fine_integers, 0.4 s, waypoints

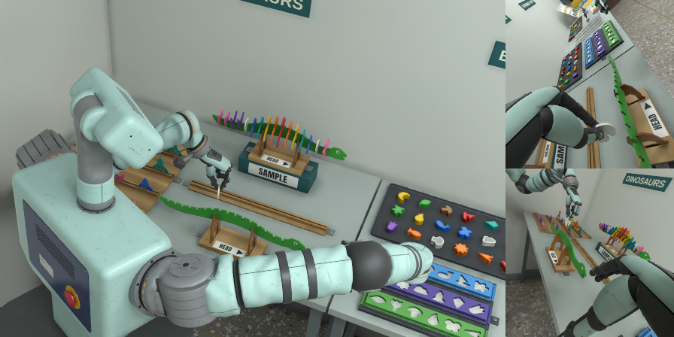R 500 -235 172, -32 32 -89, 41 89 17, 81, tips 13 -10 103, 18 89 104, 3 90 105. L 456 161 176, 1 -1 -100, -74 67 -1, 0, tips 13 -34 104, 14 -47 105, 5 -37 56. Base. Camera -416 -812 1354, 54 53 -65, 74 -67 7
49965,-23545,17175,-5363,-26794,-3586,8060,1263,-1036,10329,1782,8901,10427,341,8964,10528,45613,16067,17597,-12745,28635,-137,0,1307,-3403,10445,1365,-4651,10547,538,-3660,5602,0,0,0

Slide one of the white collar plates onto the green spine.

49960,-23571,17178,-5359,-26797,-3603,8060,1258,-1031,10331,1785,8895,10429,337,8961,10529,48941,6102,17349,-9288,29944,-275,5,1377,-3974,10266,1457,-4140,10375,533,-3655,5583,-6,-6,-2
